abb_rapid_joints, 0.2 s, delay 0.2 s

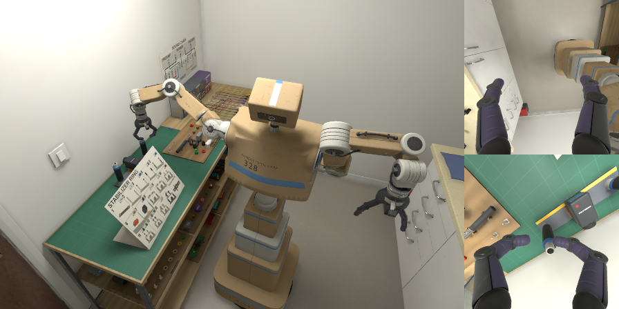R joints 35 123 -80 66 -61 40 82, -4 -759 188, 0 -1 -100, 82 -57 1, 34, tips 0 -26 130, 0 25 131. L joints 143 -12 80 114 83 55 -110, 221 456 384, 0 0 -100, 0 -100 0, 126, tips 0 75 146, 0 -74 147. Torso joints 525. Base. Camera 958 230 1164, -69 -32 -65, -42 91 1
T_ROB_R: MoveAbsJ [35.0,122.8,-79.9,66.4,-61.3,40.0,81.8], vmax, fine, tool0;
T_ROB_R: g_MoveTo 33.8;
T_ROB_R: Set_thumb [0.0,-25.8,130.2];
T_ROB_R: Set_index [0.0,24.6,130.7];
T_ROB_L: MoveAbsJ [143.1,-12.5,80.3,114.3,83.5,54.5,-109.6], vmax, fine, tool0;
T_ROB_L: g_MoveTo 126.1;
T_ROB_L: Set_thumb [0.0,74.5,146.0];
T_ROB_L: Set_index [0.0,-74.1,146.5];
Set_torso [524.7];
Set_base [0.0,0.0,0.0];

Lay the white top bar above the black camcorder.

T_ROB_R: MoveAbsJ [34.4,122.3,-79.6,65.8,-61.3,40.2,81.8], vmax, fine, tool0;
T_ROB_R: g_MoveTo 34.4;
T_ROB_R: Set_thumb [0.0,-26.0,130.2];
T_ROB_R: Set_index [0.0,24.9,130.8];
T_ROB_L: MoveAbsJ [143.0,-12.8,80.8,114.1,83.7,54.5,-108.8], vmax, fine, tool0;
Set_base [-51.2,84.2,-9.2];
